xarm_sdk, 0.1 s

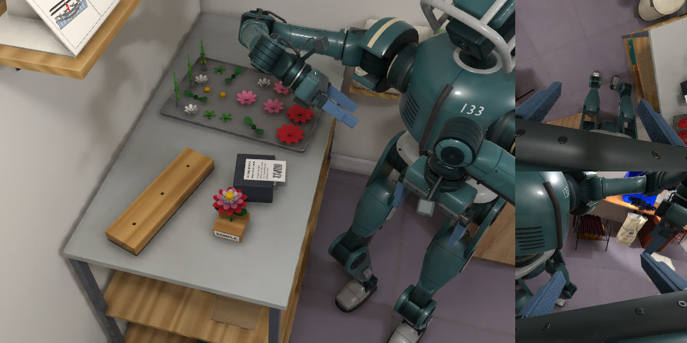R 321 -99 456, -34 84 -42, 71 52 47, 110. L 390 147 399, 0 0 -100, 0 -100 0, 110. Base. Camera 997 346 1197, -44 -47 -76, -73 68 0
right.set_servo_cartesian([321.5, -99.3, 455.6, 132.2, -50.8, 166.7])
right.set_gripper_position(850)
left.set_servo_cartesian([390.0, 147.2, 399.5, 179.9, -0.1, 0.1])
left.set_gripper_position(850)
base.move(0.0, 0.0, 0.0)

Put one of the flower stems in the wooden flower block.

right.set_servo_cartesian([359.7, -114.2, 478.0, 111.5, -70.2, 169.8])
left.set_servo_cartesian([390.0, 147.3, 399.7, 180.0, -0.1, 0.1])
